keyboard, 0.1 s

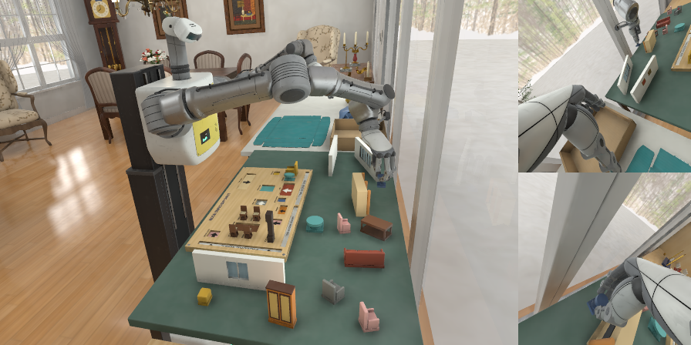R 360 500 1027, 0 100 0, 23 0 -97, 19, tips 15 31 134, 26 67 135, 7 66 135, -11 44 65. L 259 361 1655, 0 100 0, -71 0 70, 104, tips 9 10 133, 25 -112 135, 7 -113 135, -11 -113 131. Base. Camera 596, -3 41 91, 100 8 0

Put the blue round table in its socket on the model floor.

R> a11 r18 w1 x15 thumb 0 3 -1 index -1 -1 -1 middle 0 -2 -1 ring 0 0 -1
